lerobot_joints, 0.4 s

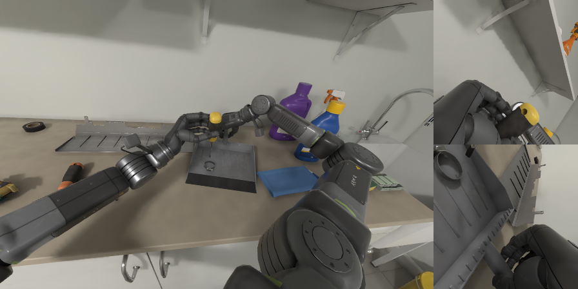R joints 105 105 -84 100 102 -60 -56, 406 -585 949, 29 -34 -89, 76 64 0, 15, tips 16 30 125, 22 62 125, 5 60 125, -12 58 121, -28 58 109. L joints 93 -14 -92 72 -124 -26 -75, 332 -376 1104, -70 -70 11, -67 61 -42, 25, tips 15 -22 124, 22 -63 126, 4 -61 125, -12 -57 121, -27 -56 108. Torso joints 199. Camera 118 -77 1300, 44 -69 -57, -79 -60 11
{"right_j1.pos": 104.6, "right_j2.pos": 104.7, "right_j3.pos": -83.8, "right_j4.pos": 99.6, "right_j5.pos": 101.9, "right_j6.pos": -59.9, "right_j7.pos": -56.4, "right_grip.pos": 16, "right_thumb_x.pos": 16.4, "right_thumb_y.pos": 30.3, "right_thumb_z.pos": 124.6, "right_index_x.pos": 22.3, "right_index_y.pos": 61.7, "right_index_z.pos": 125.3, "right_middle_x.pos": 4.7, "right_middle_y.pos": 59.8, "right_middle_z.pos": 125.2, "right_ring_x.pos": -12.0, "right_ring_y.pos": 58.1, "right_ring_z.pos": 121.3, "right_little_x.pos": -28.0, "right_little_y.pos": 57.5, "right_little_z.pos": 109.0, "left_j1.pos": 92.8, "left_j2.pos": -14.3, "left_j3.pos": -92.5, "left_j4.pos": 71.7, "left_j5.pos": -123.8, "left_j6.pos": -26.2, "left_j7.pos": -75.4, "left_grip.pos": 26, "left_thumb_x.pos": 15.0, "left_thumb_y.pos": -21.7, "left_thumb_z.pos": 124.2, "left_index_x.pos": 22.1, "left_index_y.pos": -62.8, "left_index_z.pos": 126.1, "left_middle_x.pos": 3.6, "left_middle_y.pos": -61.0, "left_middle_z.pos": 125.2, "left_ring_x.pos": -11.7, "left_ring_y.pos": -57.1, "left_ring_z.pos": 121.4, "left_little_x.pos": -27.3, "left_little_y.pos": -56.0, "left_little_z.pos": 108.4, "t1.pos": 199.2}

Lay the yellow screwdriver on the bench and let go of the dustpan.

{"right_j1.pos": 104.7, "right_j2.pos": 104.8, "right_j3.pos": -83.8, "right_j4.pos": 99.8, "right_j5.pos": 101.9, "right_j6.pos": -59.7, "right_j7.pos": -56.3, "right_grip.pos": 0, "right_thumb_x.pos": 19.7, "right_thumb_y.pos": 73.3, "right_thumb_z.pos": 102.6, "right_index_x.pos": 20.5, "right_index_y.pos": 41.4, "right_index_z.pos": 117.0, "right_middle_x.pos": 4.7, "right_middle_y.pos": 45.4, "right_middle_z.pos": 117.9, "right_ring_x.pos": -11.1, "right_ring_y.pos": 48.6, "right_ring_z.pos": 117.1, "right_little_x.pos": -27.9, "right_little_y.pos": 58.3, "right_little_z.pos": 109.0, "left_j1.pos": 94.5, "left_j2.pos": -12.9, "left_j3.pos": -91.1, "left_j4.pos": 73.6, "left_j5.pos": -123.6, "left_j6.pos": -19.6, "left_j7.pos": -79.2, "left_grip.pos": 10, "left_thumb_x.pos": 16.0, "left_thumb_y.pos": -65.9, "left_thumb_z.pos": 105.3, "left_index_x.pos": 19.5, "left_index_y.pos": -34.1, "left_index_z.pos": 113.0, "left_middle_x.pos": 5.0, "left_middle_y.pos": -48.4, "left_middle_z.pos": 119.1, "left_ring_x.pos": -10.9, "left_ring_y.pos": -49.5, "left_ring_z.pos": 118.3, "left_little_x.pos": -27.4, "left_little_y.pos": -56.1, "left_little_z.pos": 108.4, "t1.pos": 199.2}
